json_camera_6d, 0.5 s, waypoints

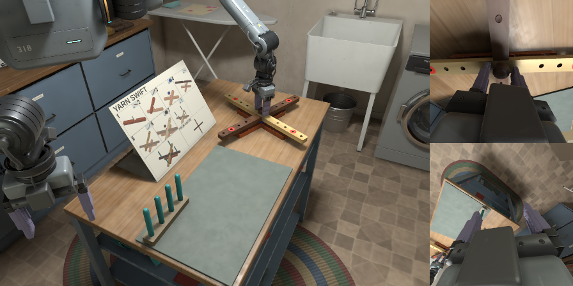R -280 140 586, 3 79 61, -94 23 -26, 94. L 196 -138 1348, 3 79 61, 43 54 -72, 47. Base. Camera 789, -3 -79 -61
{"right": {"position": [-0.280, 0.140, 0.586], "rotation": [0.349, 0.561, -0.751, -0.937, 0.235, -0.260], "gripper": 0.094}, "left": {"position": [0.196, -0.138, 1.348], "rotation": [0.902, -0.283, 0.326, 0.431, 0.539, -0.724], "gripper": 0.047}, "base": [0.000, 0.000, 0.000]}

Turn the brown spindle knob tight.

{"right": {"position": [-0.280, 0.140, 0.586], "rotation": [0.349, 0.561, -0.751, -0.937, 0.235, -0.260], "gripper": 0.094}, "left": {"position": [0.196, -0.139, 1.348], "rotation": [0.972, -0.163, 0.167, 0.232, 0.587, -0.776], "gripper": 0.001}, "base": [0.000, 0.000, 0.000]}
